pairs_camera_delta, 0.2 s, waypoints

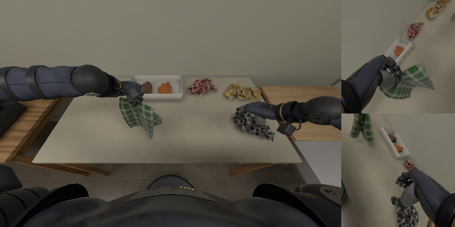R 317 40 493, 0 57 82, -54 -69 48, 40, tips 14 19 124, 21 74 125, 4 75 125, -12 75 122, -28 77 109. L -144 -44 491, 0 57 82, -35 77 -54, 0, tips 15 -46 121, 22 -60 125, 4 -60 125, -13 -56 122, -28 -57 110. Base. Head 0 55. Camera 1468, 0 -57 -82

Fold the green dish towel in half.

R: position x=-2 y=+0 z=-4 rotation rx=+0.0 ry=+0.2 rz=+0.4 grip=-1 thumb thumb_x=+0 thumb_y=+0 thumb_z=+0 index index_x=+0 index_y=+0 index_z=+0 ring ring_x=+0 ring_y=+0 ring_z=+0 little little_x=+0 little_y=+0 little_z=+0 | L: position x=-8 y=-2 z=+0 rotation rx=+0.0 ry=-3.2 rz=-4.2 thumb thumb_x=+5 thumb_y=-28 thumb_z=-17 index index_x=-2 index_y=+21 index_z=-9 middle middle_x=+1 middle_y=+10 middle_z=-4 ring ring_x=+1 ring_y=+2 ring_z=+0 little little_x=+0 little_y=+0 little_z=+0 | base forward=+0 left=+0 turn_left=+0.0 | head pan=-0.1 tilt=+0.0
